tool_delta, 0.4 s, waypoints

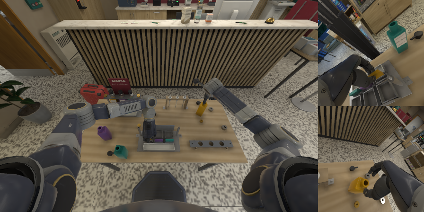R 331 559 485, 0 100 0, 70 0 71, 49, tips 15 15 124, 24 79 125, 6 79 126, -10 40 66, -21 40 60. L -71 636 250, 0 100 -1, 0 1 100, 5, tips 15 -37 125, 23 -57 125, 7 -57 125, -10 -42 56, -22 -42 51. Base. Head 0 52. Camera 725, 0 79 61, 100 0 0

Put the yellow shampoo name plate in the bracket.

R500500500500500500500t500500500r500500499l500500500 L500501522499500500495t502486495i499507497m499507497r499500501l501501501 B500500500
